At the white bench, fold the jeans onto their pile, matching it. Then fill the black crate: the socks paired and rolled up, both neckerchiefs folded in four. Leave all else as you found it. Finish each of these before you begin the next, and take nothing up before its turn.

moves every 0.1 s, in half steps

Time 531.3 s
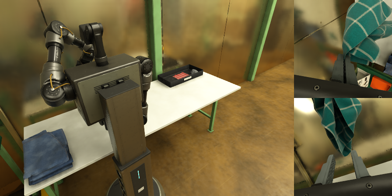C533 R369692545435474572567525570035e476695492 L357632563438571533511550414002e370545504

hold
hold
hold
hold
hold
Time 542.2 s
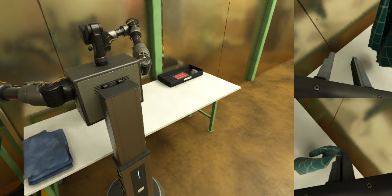C533 R389623581446571546501446584002e471561588 L339660540497553585589540478036e288603446

R500476503521490473500e470428453 L508508486514504472500
R497478500518490470500e470432451 L511510489513504476500
R493478499516490470500e470436448 L510510490511504480500
R493478499514488469500e470440445 L513514490508504483500
R494478497514488469500e470442442 L516514490507506484500
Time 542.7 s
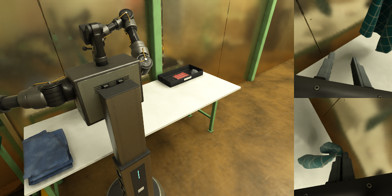C533 R388618581459575552480437575002e463544575 L341662537508545589594526478036e287615432

R496478499514490469500e466448438 L517514489506506486500
R496478499516490470500e463450435 L516514487506506486500
R494480497516490467500e463454432 L517516486506506486500
R493480496516488467500e462458428 L517518486508506486500
R490482496516488467500e459464425 L518518484507504484500
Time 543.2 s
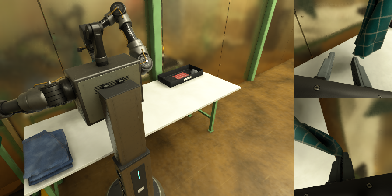C533 R387612580477577559453438562002e454532558 L345667534519538591596514474036e289622427

R490482496516490470500e459472431 L518518484506504486500
R493484496516490470500e457484441 L520518483506506486500
R493486496516490470500e457490443 L521520484506506486500
R493488496514490469500e456490434 L521520484506504486500
R490488496514490469500e455492429 L521520484507504484500
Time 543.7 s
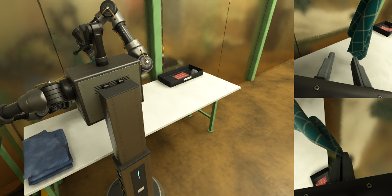C533 R384609579491573568432446550002e443527542 L350672530527531591596503471036e290628423

R492490494513490476500 L517516486506504489500
R496496496507494487500
hold
hold
hold
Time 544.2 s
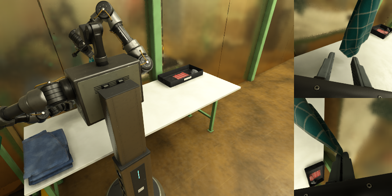C533 R383608579495571571426450545002e438527535 L352673528529528591595500469036e291631421

hold
R501498499 L500500497
R503498500 L501500499
hold
hold
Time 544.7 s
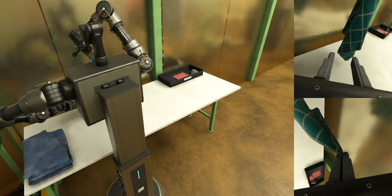C533 R384608579495571571426450545002e439527536 L352673528529528591595500469036e291631422

hold
hold
hold
hold
hold
